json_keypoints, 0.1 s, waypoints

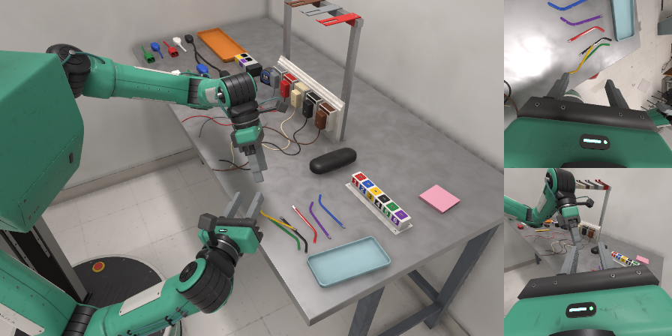R 601 -11 209, 18 98 4, 93 -18 33, 39. L 600 149 142, 31 -34 -89, 3 -93 36, 71. Camera 724 -546 783, -15 73 -67, 98 18 -3
{"right": {"points": [579.4, -129.4, 204.4, 573.5, -6.1, 198.9, 628.2, -16.7, 218.3]}, "left": {"points": [562.9, 189.2, 248.5, 601.1, 106.4, 158.1, 598.4, 191.3, 125.2]}}

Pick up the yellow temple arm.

{"right": {"points": [577.8, -128.6, 203.6, 573.4, -5.2, 198.4, 628.1, -16.6, 217.5]}, "left": {"points": [556.1, 181.8, 238.7, 594.5, 101.3, 146.4, 598.5, 187.6, 117.7]}}
